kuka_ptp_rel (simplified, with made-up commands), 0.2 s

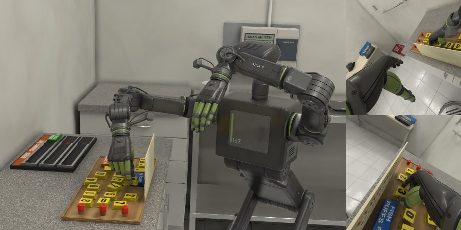R joints 103 50 -96 87 104 -56 11, 565 -191 51, -10 19 -98, 88 48 0, 14, tips 15 27 124, 16 68 125, 7 43 68, -9 40 61, -21 40 54. L joints 128 16 -83 95 92 -97 79, 427 -8 237, 0 0 -100, -100 0 0, 96, tips 15 12 123, 21 -106 124, 4 -106 125, -13 -107 122, -28 -104 102. Torso joints 277. Base. Camera 1713 714 671, -81 -53 -27, -55 83 3

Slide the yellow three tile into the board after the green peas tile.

R: PTP_REL {A1 1.59, A2 6.75, A3 -0.51, A4 3.90, A5 1.92, A6 -2.03, A7 -2.97}
R: GRIP(0.0)
R: SET_middle({middle_x 0.0, middle_y 0.0, middle_z -1.5})
R: SET_ring({ring_x -0.5, ring_y 0.0, ring_z -0.9})
R: SET_little({little_x -0.3, little_y -0.2, little_z -1.0})
